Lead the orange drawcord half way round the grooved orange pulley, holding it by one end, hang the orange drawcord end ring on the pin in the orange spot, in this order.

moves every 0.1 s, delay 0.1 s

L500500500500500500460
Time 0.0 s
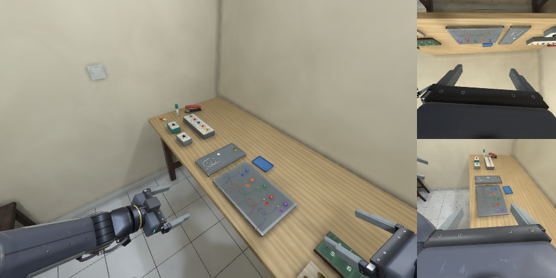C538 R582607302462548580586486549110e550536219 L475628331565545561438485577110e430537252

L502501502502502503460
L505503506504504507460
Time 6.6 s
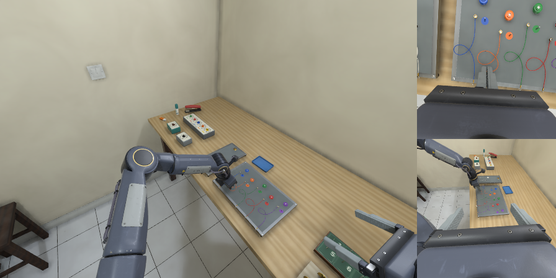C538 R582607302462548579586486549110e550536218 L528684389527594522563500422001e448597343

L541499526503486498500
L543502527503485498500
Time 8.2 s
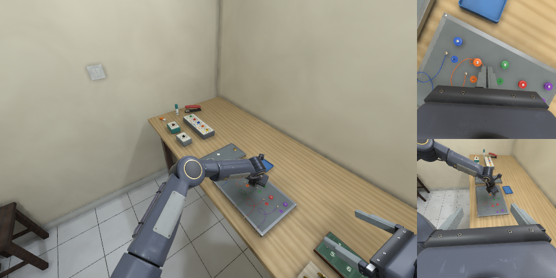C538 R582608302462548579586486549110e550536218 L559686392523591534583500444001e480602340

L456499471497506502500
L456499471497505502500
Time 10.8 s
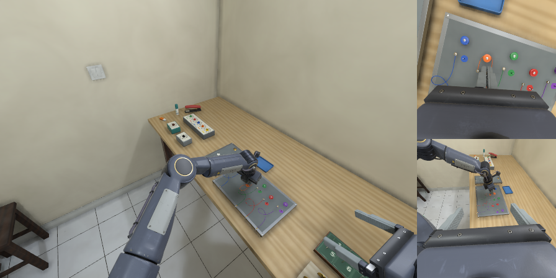C538 R582608302462548579586486549110e550536218 L554685395523594526574500433001e476605342

L499500500
L498501500
L498502500
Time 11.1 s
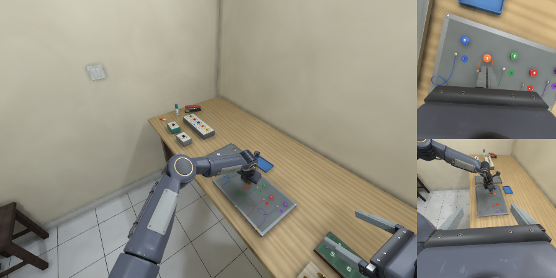C538 R582608302462548579586486549110e550536218 L553685395523594526574500433001e476605342

L499503499
L499504499
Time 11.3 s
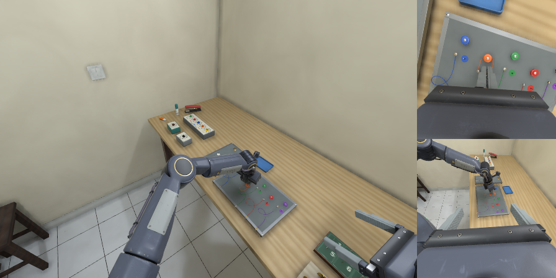C538 R582608302462548579586486549110e550536218 L553685395523594526574500433001e475605342

L499504499
L499503500
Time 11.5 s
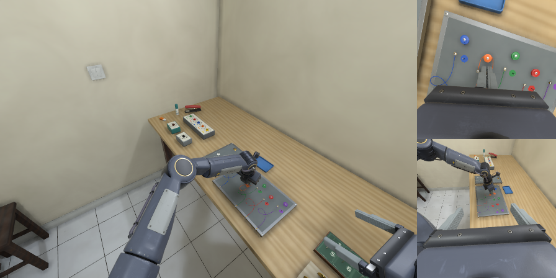C538 R582608302462548579586486549110e550536218 L553686395523594526574500433001e476606342

L499503500
hold
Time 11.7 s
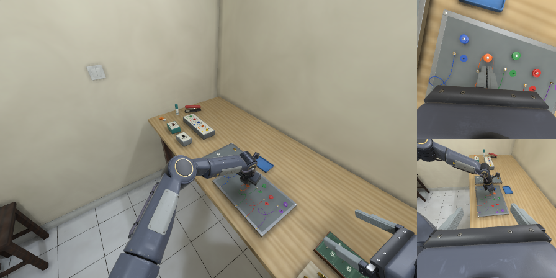C538 R582608302462548579586486549110e550536218 L553687395523594526574500433001e476606342

hold
hold
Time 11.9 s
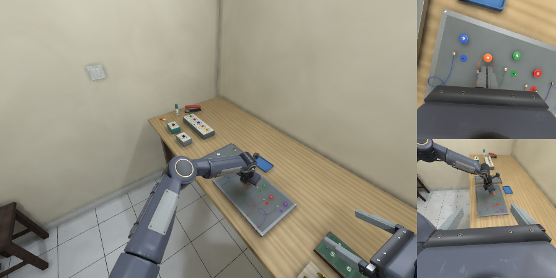C538 R582608302462548579586486549110e550536218 L553688395523594526574500433001e476607342

L499499500500500500510
L499499500500500500508
hold
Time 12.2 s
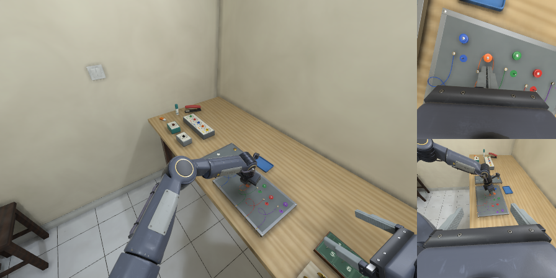C538 R582608302462548579586486549110e550536218 L553688395523594525574500433001e476607342

hold
hold
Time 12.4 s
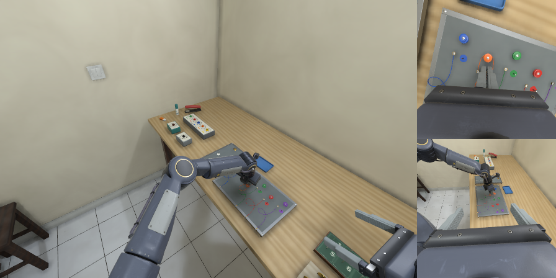C538 R582608302462548579586486549110e550536218 L553688395523594526574500433009e476607342

hold
L500497498
L499487498
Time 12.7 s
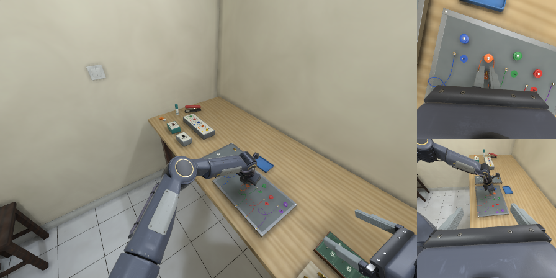C538 R582608302462548579586486549110e550536218 L553688395523594526574500433009e476607342

L498475497500500500531
L495461494
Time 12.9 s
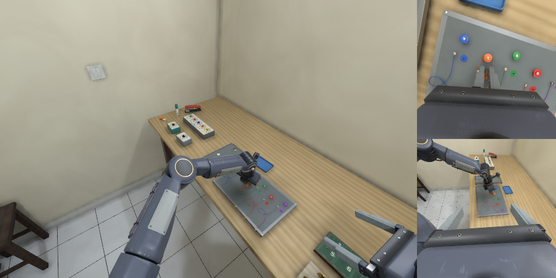C538 R582608302462548579586486549110e550536218 L553686395523594526574500433009e475606342

L491454490e485466495
L489458489
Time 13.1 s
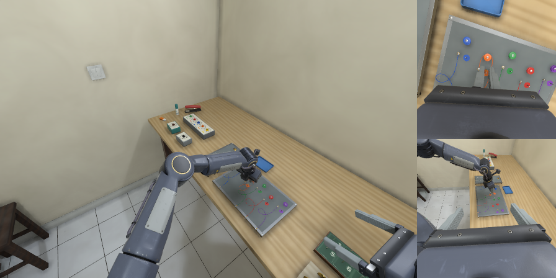C538 R582608302462548579586486549110e550536218 L552679394523594526574500433009e473601342

L490468489
L494484493500500500500
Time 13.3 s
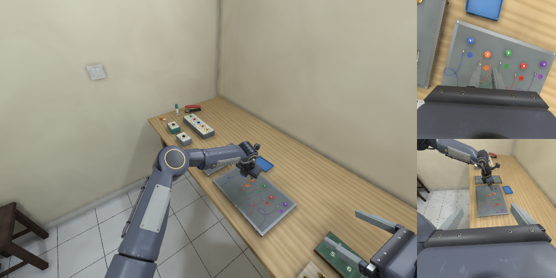C538 R582607302462548579586486549110e550536218 L550669392523594526574500433030e470593340

L497493497
hold
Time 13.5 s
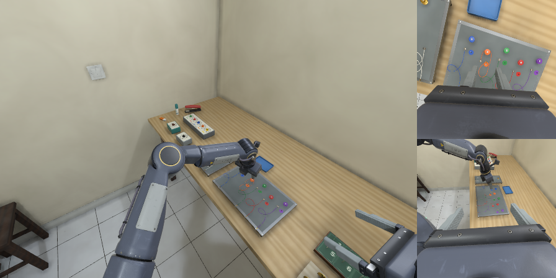C538 R582607302462548579586486549110e550536218 L549665390523594526574500433040e468590340

hold
hold
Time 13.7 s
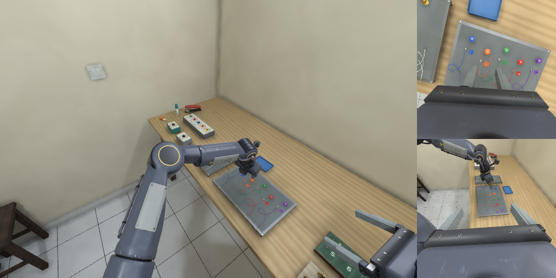C538 R582607302462548579586486549110e550536218 L549665390523594526574501433040e468590340

hold
hold
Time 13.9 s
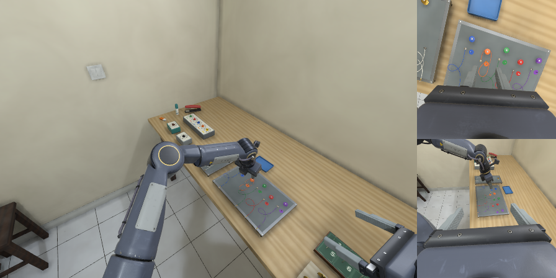C538 R582607302462548579586486549110e550536218 L549665390523594526574500433040e468590340

hold
hold
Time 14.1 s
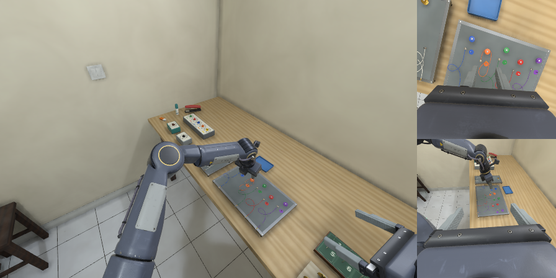C538 R582607302462548579586486549110e550536218 L549665390523594526574500433040e468590340

hold
hold
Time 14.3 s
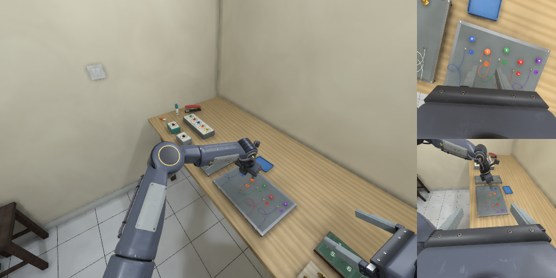C538 R582607302462548579586486549110e550536218 L549665390523594526574500433040e468590340

done
